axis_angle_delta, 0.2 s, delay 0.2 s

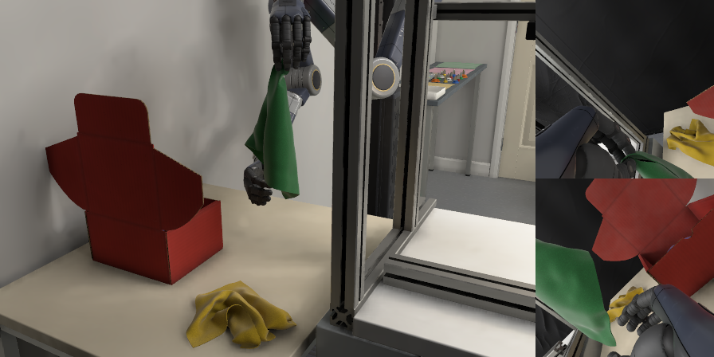R 461 -15 120, 44 90 -8, 90 -44 0, 33, tips 15 23 125, 21 71 125, 4 72 125, -13 73 122, -28 75 109. L 526 40 401, 24 13 -96, -85 -45 -27, 0, tips 15 -41 123, 21 -56 125, 4 -56 125, -13 -52 122, -27 -54 110. Base. Camera 1452 559 549, -81 -49 -34, -51 86 -3

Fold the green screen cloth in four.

right position: 1.0 1.9 0.2; rotation: 0.06 0.94 0.34 0.3; gripper: 3.2; thumb: 0.0 0.0 0.0; index: 0.0 -0.1 0.0; middle: 0.0 -0.2 0.0; ring: 0.0 -0.2 0.0; little: 0.0 -0.2 0.1
left position: 0.0 0.1 0.0; gripper: 0.0; thumb: 0.1 -0.2 -0.1; index: 0.0 0.1 -0.1; middle: 0.0 -0.1 0.0; ring: 0.0 -0.1 0.0; little: 0.0 0.0 0.0
base: 0.0 0.0 0.0
